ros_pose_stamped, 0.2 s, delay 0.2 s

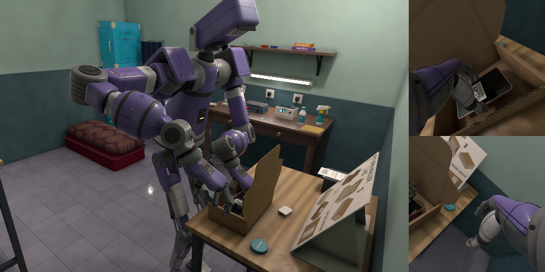R 408 -378 990, 0 -1 -100, 97 25 0, 68, tips 15 5 125, 24 88 126, 6 88 125, -10 40 66. L 362 -126 841, 1 1 -100, -100 -6 -1, 67, tips 16 -4 124, 24 -86 125, 6 -86 125, -10 -43 56. Base. Camera 750 -846 1429, -58 72 -38, 76 64 5
right_pose: {position: {x: 0.4078, y: -0.3780, z: 0.9902}, orientation: {x: 0.611, y: 0.791, z: -0.003, w: 0.002}}
right_gripper: {position: 0.0678}
right_thumb: {thumb_x: 0.0152, thumb_y: 0.0053, thumb_z: 0.1247}
right_index: {index_x: 0.0237, index_y: 0.0882, index_z: 0.1256}
right_middle: {middle_x: 0.0062, middle_y: 0.0880, middle_z: 0.1254}
right_ring: {ring_x: -0.0100, ring_y: 0.0402, ring_z: 0.0659}
left_pose: {position: {x: 0.3616, y: -0.1263, z: 0.8414}, orientation: {x: -0.729, y: 0.684, z: -0.001, w: 0.005}}
left_gripper: {position: 0.0669}
left_thumb: {thumb_x: 0.0157, thumb_y: -0.0041, thumb_z: 0.1243}
left_index: {index_x: 0.0240, index_y: -0.0858, index_z: 0.1254}
left_middle: {middle_x: 0.0059, middle_y: -0.0862, middle_z: 0.1250}
left_ring: {ring_x: -0.0102, ring_y: -0.0429, ring_z: 0.0561}
base: {forward: 0.0000, left: 0.0000, turn_left: 0.000}

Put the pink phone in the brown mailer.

right_pose: {position: {x: 0.4078, y: -0.3780, z: 0.9906}, orientation: {x: 0.611, y: 0.791, z: -0.003, w: 0.002}}
right_gripper: {position: 0.0682}
right_thumb: {thumb_x: 0.0153, thumb_y: 0.0050, thumb_z: 0.1247}
right_index: {index_x: 0.0237, index_y: 0.0883, index_z: 0.1256}
right_middle: {middle_x: 0.0061, middle_y: 0.0881, middle_z: 0.1253}
right_ring: {ring_x: -0.0100, ring_y: 0.0395, ring_z: 0.0658}
left_pose: {position: {x: 0.3620, y: -0.1261, z: 0.8183}, orientation: {x: -0.729, y: 0.685, z: -0.002, w: 0.003}}
left_gripper: {position: 0.0520}
left_thumb: {thumb_x: 0.0162, thumb_y: -0.0136, thumb_z: 0.1243}
left_index: {index_x: 0.0235, index_y: -0.0798, index_z: 0.1254}
left_middle: {middle_x: 0.0059, middle_y: -0.0822, middle_z: 0.1250}
left_ring: {ring_x: -0.0102, ring_y: -0.0430, ring_z: 0.0561}
base: {forward: -0.0001, left: 0.0002, turn_left: 0.000}
